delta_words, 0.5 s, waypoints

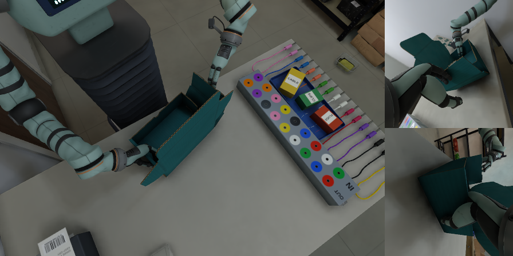R -128 674 127, 43 85 -30, 70 -10 71, 4, tips 12 30 104, 17 46 104, 3 47 104. L 69 585 381, -10 96 -27, 35 29 89, 45, tips 13 -11 104, 18 -68 106, 4 -67 105. Base. Camera 697, 0 94 34, 100 0 0

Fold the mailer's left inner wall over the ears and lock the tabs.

R right 2 down 9 near 1 tipnear 1 tipright 1 close 4t506532484i500486493m500493497 L left 35 down 15 near 55 tipnear 10 cw 16 tipleft 6 close 1t500500500i499501500m500500500 B500500500
